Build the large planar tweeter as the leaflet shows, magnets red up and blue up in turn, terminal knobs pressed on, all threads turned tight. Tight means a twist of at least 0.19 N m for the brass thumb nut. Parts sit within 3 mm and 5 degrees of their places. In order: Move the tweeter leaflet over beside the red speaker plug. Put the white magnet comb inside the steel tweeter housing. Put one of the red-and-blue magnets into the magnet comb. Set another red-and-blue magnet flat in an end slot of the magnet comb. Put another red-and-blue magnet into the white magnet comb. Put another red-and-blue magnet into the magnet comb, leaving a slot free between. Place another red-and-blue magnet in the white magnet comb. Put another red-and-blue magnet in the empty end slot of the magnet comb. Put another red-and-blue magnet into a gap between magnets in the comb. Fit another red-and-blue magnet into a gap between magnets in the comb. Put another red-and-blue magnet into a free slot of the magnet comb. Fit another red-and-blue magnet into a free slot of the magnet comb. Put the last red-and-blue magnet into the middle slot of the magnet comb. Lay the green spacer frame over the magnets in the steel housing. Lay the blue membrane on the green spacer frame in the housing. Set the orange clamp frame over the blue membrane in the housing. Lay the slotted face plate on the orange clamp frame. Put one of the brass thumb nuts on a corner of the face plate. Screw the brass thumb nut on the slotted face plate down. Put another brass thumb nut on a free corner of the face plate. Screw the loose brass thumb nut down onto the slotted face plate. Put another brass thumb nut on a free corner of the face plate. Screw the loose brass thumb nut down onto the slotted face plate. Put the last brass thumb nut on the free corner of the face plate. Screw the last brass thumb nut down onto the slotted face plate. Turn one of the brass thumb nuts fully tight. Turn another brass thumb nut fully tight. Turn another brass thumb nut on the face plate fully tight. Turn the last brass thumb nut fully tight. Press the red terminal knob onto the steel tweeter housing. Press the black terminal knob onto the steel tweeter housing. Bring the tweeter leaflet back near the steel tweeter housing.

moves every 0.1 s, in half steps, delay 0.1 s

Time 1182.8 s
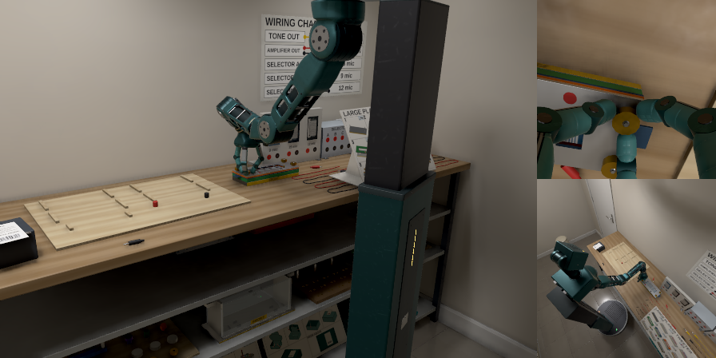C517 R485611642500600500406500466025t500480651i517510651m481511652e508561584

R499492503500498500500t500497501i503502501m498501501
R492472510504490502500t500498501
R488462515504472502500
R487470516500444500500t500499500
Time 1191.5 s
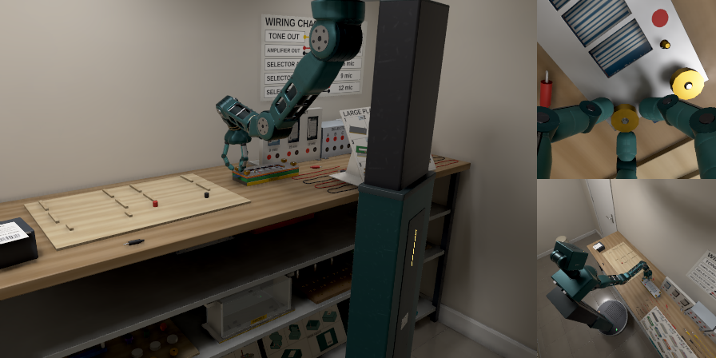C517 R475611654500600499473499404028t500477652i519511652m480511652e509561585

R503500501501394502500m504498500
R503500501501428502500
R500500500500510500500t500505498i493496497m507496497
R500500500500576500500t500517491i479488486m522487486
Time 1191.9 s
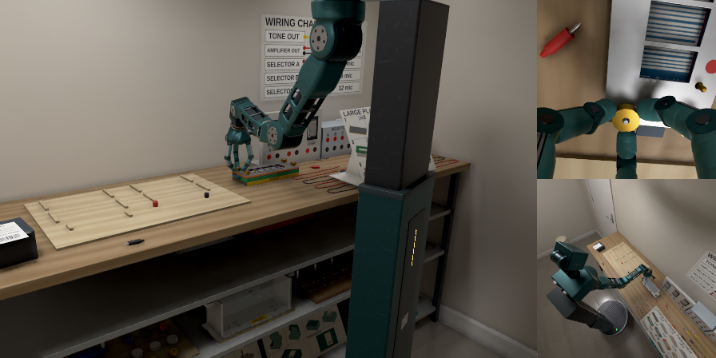C517 R475611654500600499514499401021t500481652i516509652m483510652e514564583

R500500500500602500500t500527484i469482475m533481474
R500500500502606499500i471483477m531482475
R502500499499606498500i469482476m529483477
R497498499500606500500t500514492i481489488m520488488
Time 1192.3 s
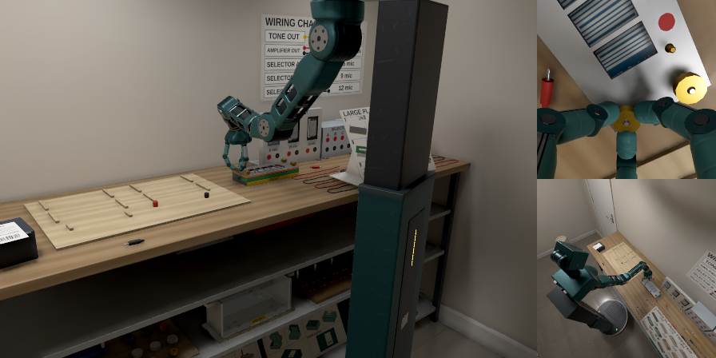C517 R476611654499600499442499419017t500484651i513508650m484509651e506557588

R496498501502602499500t500501499i498499499m506497498
R497498502501580497500t500499501i502501501m502499500
R501500502499510498500t500499500i502501501m500500499
R502500499497438499500t500499500i501501500m499501500
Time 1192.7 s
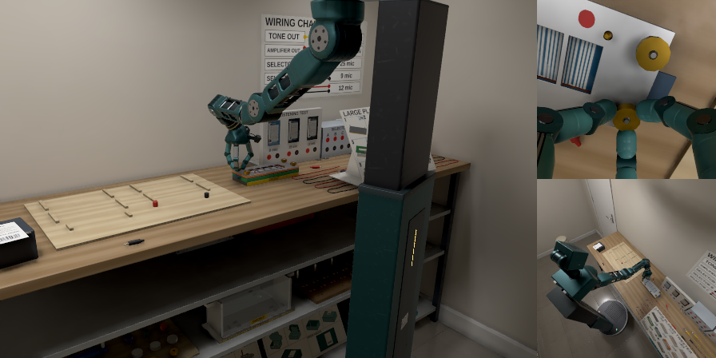C517 R475611654500600500411500454021t500481652i517510652m485509651e501547594

R502500496498402501500t500498499i501501499m498501499
R501498497500394500500m498501500
R502500499502394499500t500499500
R501500502501396502500t500500502i500500502m500500502
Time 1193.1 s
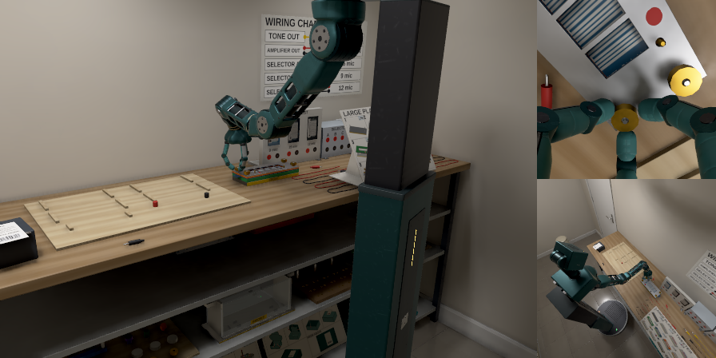C517 R475611654500600499468500405025t500479651i518510651m482510651e509560585

R501502502501396502500t500497501i499499501m501499501
R501500502501402502500i498499501m503499501
R502500499500438500500t500506498i494497497m506496497
Rt500520491i479488487m521488487
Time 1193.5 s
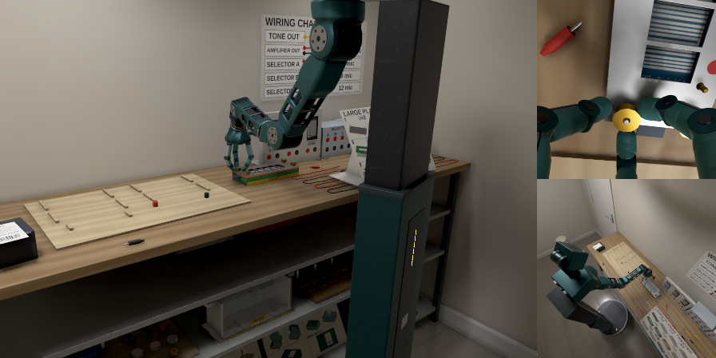C517 R475611654500600500532500405024t500478652i517510652m484509652e516565583

R500500500t500530484i468481475m533481474
R500500500501500502500t500530481i465480470m535480469
R500498500t500528482i466481471
Rm535480470
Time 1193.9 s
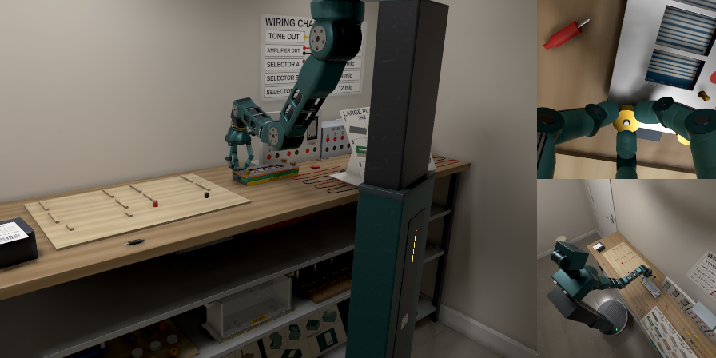C517 R475611654500600500534500406017t500483650i514508650m485509651e516565582

R499498498500508500500t500527483i467481472
R499498498499544498500
R499498498499582498500
R497498499500602500500
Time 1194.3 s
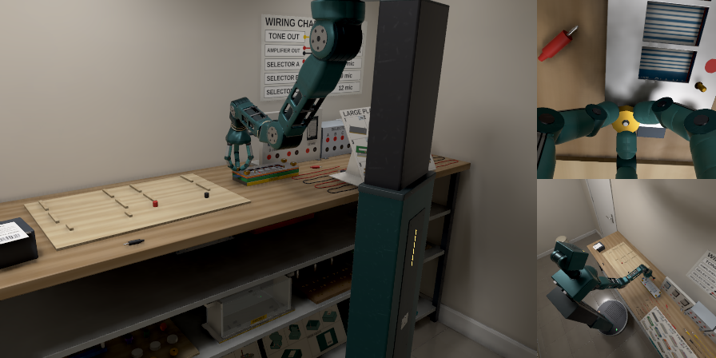C517 R476611654500600499503499400016t500483650i514508650m485509651e513564583

R497498502502608499500
R501498504501610497500t500530481i468482473m533482472
R503498505499608498500t500524487i474486482m526486481
R503500498499604498500t500507497i488493494m509495496
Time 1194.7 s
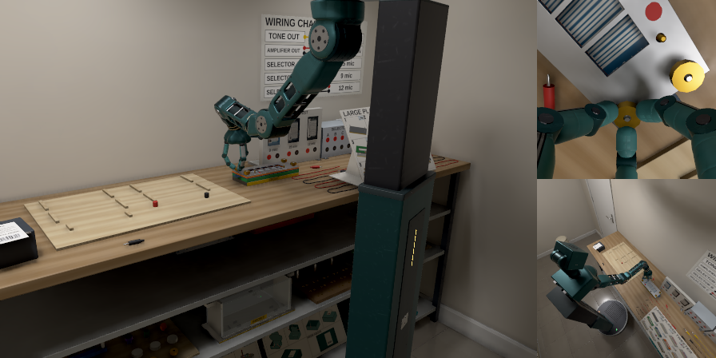C517 R475610655499600500432499427011t500489647i516509651m489506649e504554590

R502508496501596497500t500491504i497498499m497501502
R502510499501540497500t500491503i501500500m497502501
R503512498498464497500t500491503i502501501m496502501
R503512498497416499500m496502501
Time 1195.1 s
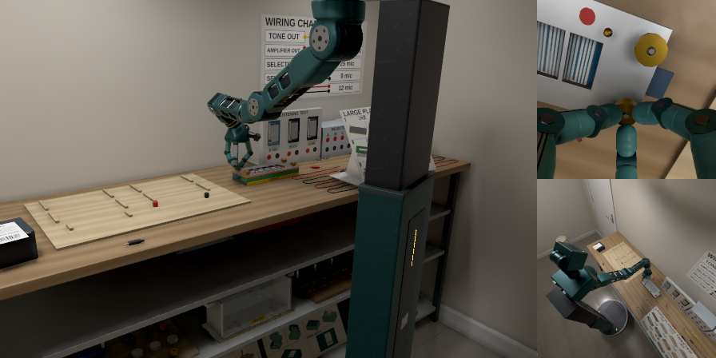C517 R474609654500600501415500447015t500484649i514508649m487507650e501548593

R506512498497398499500t500493502i503501501
R507510500500394500500t500497501
R504506502500392500500t500498500i502501501
R503504501502392499500t500501500
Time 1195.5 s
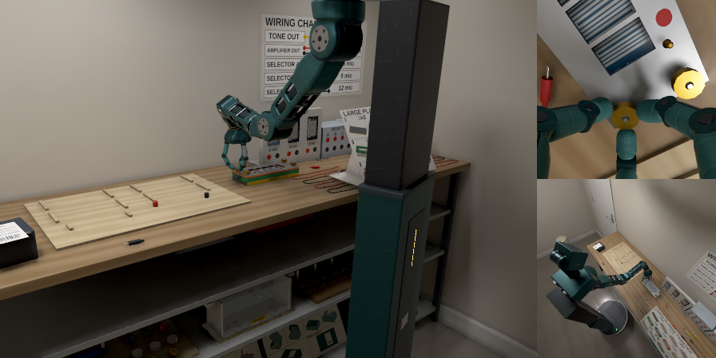C517 R475611654500600499477499403024t500477652i517510650m484509651e510561585

R503502501503392501500t500502500
R501502502501416502500t500504501i503502502m497502502
R501500502501460502500t500508501
R501500502501490502500t500506498i492496497m508496497
